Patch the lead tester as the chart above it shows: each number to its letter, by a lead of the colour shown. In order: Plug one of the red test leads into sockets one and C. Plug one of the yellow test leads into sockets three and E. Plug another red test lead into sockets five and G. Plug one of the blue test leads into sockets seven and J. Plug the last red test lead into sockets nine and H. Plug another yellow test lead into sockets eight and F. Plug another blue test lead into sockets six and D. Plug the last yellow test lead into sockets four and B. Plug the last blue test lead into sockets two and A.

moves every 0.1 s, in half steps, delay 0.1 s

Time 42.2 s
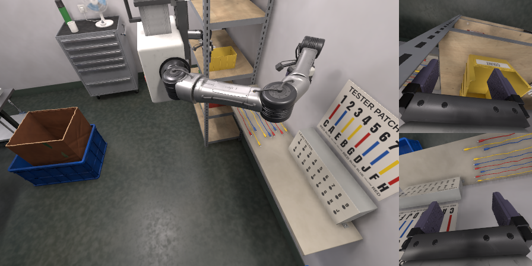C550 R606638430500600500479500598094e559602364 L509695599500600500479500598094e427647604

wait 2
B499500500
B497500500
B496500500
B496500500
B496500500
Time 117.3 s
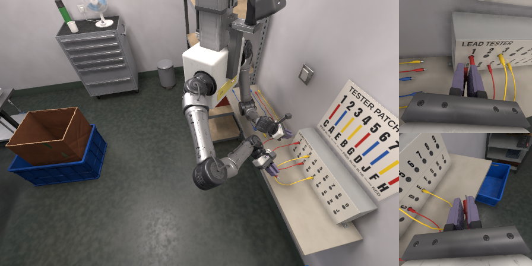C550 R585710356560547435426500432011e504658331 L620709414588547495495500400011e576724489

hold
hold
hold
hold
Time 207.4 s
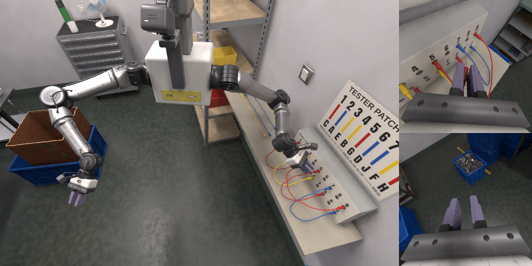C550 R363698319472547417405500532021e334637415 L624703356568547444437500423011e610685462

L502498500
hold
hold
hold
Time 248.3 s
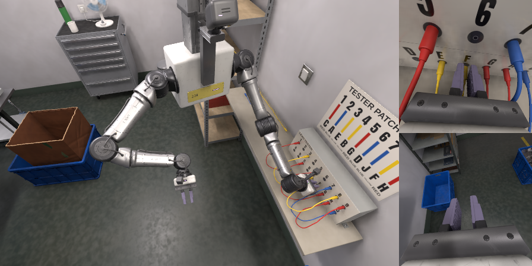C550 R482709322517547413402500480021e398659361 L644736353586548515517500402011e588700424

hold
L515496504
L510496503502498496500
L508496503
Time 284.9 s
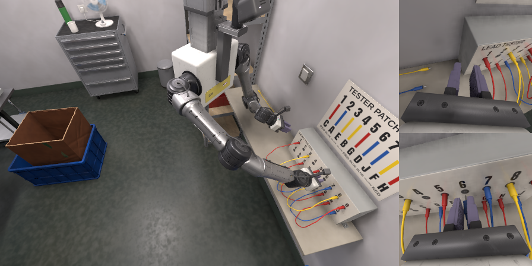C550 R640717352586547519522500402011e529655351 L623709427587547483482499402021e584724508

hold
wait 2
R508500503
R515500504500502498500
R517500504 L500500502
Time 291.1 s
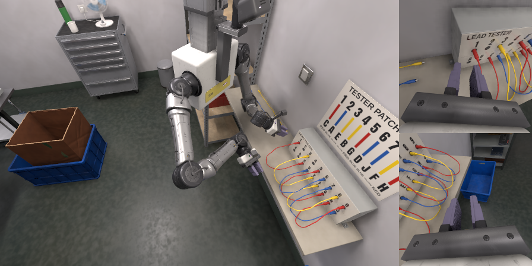C550 R566710357552547428419500442021e484671336 L616710420587547483481500402021e580725501

B497496535
B496494546
B494493555
B493492563
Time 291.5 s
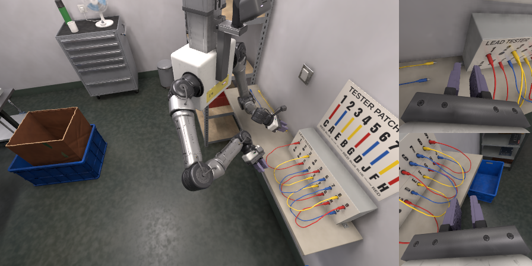C550 R575710363558547434425500434021e495671334 L619709431588547492491500400021e575725507

B492491569
B491492573
B490492576
B490492577
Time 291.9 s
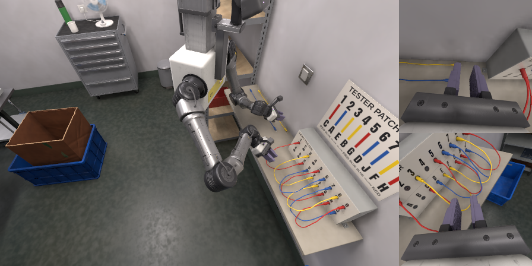C550 R591710380571547447440500420021e519671335 L620709455588547510512500401021e561725521

B490493576
B490494574
B490495569
B490496562
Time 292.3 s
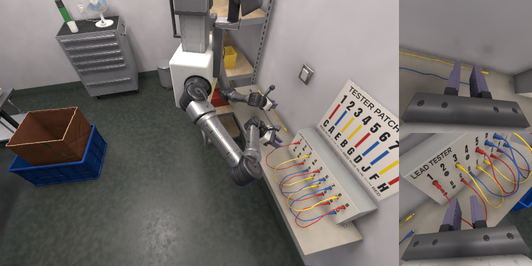C550 R604710402581547465460500408021e544671342 L615709482583547530534500406021e543725533

B491497554
B493497546
B495498535
B497500524
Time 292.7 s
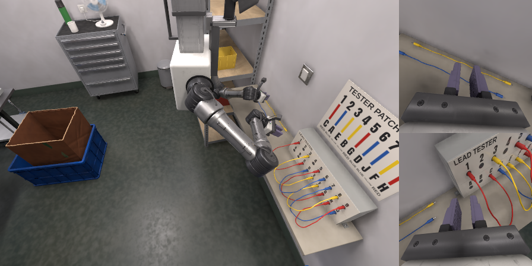C550 R610710422586547479476500403021e561671352 L607710502577547544550500413021e527725539

B498500512
hold
hold
hold
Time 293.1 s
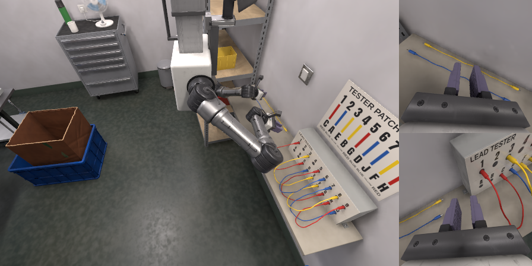C550 R611710427587547483481500402021e566671355 L604709507575547547554500416021e523725541

hold
hold
hold
R511506511500504500529 L506506515500496500517
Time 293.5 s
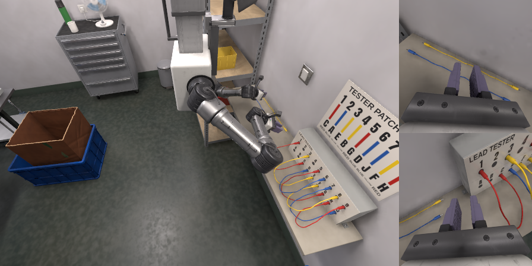C550 R611710427587547483481500402021e565671355 L604710507575547547554500416021e523725541

R523514524500510500500 L514514537500492500500
R536522536500518500500 L521522564500482500500
R545530543500526500500 L524528584500474500500
R547534541500534500500 L521532592500468500500
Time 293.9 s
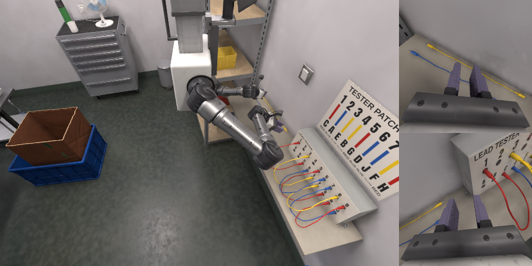C550 R616713431585547477474500404036e569674362 L607712515571547553560500420022e523725544

R541534540500540500500 L513534597500464500500
R535534538500544500500 L507534598500460500500
R531534539500544500500 L503534598500458500500
R527534541500544500500 L503536596500456500500
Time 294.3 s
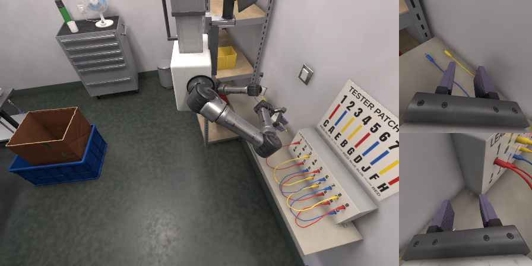C550 R625720440575547453447500415050e575683383 L610720536554547570579500438038e522724548

R523534546500542500500 L503538592500456500500
R524538550500538500500 L504544586500458500500
R526544549500534500500 L507550576500462500500
R527554541500526500500 L510554555500472500500
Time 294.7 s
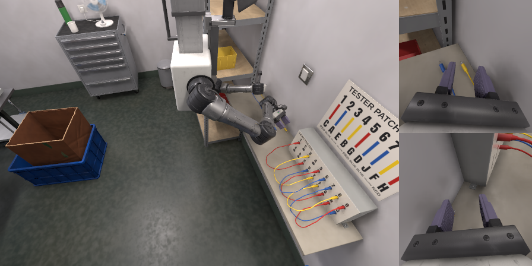C550 R631728450556547432423500436050e576689407 L611729556529547583594500467038e524723549

R528556529500518500500 L516554532500484500500
R522546514 L516542514500492500500
R515530506 L510528503
R508516501 L506512499
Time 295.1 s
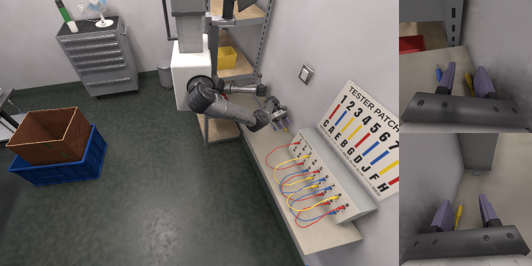C550 R636739457545547424414500449050e573691427 L614740565516546587598500482038e528722548

L502504500
hold
hold
hold
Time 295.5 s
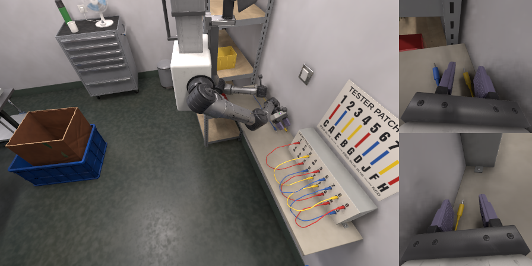C550 R637741457546547425415500448050e572691429 L615741565516547587598500482038e529722547

hold
L502500498
R502498498
hold
hold
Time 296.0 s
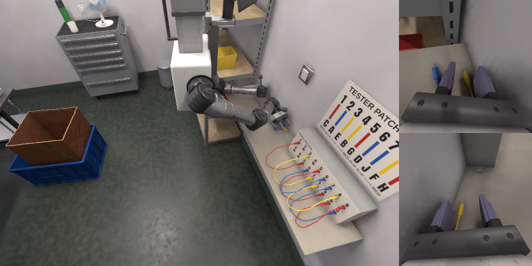C550 R637741457546547425415500448050e572691429 L615741565516547587598500482038e529722547

hold
R502510504500502500500 L504508502498498500500
R504522504 L506518503498496500500
R502526502500502498500 L504524504
